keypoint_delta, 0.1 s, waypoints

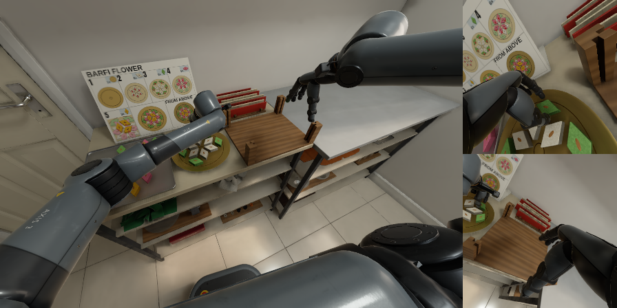R 222 268 442, 0 100 0, -25 0 97, 96, tips 17 -13 122, 29 106 123, 6 107 125, -18 107 121. L -132 463 555, -1 100 0, 61 0 -80, 21, tips 17 -18 124, 25 -68 126, 6 -44 65, -13 -42 59. Camera 497, 0 74 67, 100 0 0

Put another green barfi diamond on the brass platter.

R500500500500500500499500500 L486483496508500489492500511t500509500i501488499m500501507r500501505
